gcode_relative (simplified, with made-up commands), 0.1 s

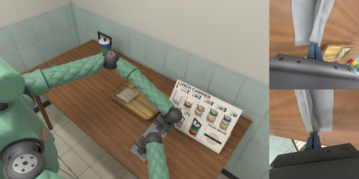R 592 -164 844, -16 41 -90, 38 -81 -44, 2. L 774 -73 846, -16 41 -90, -38 81 44, 2. Base. Camera 275 -745 1931, 33 66 -68, 89 -45 -1

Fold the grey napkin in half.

T1 G91 G1 X2.0 Y-4.1 Z-6.5 A0.7 B0.4 C0.0 S3.9
T2 G91 G1 X1.9 Y-4.1 Z-6.4 A0.6 B0.3 C0.0 S3.6
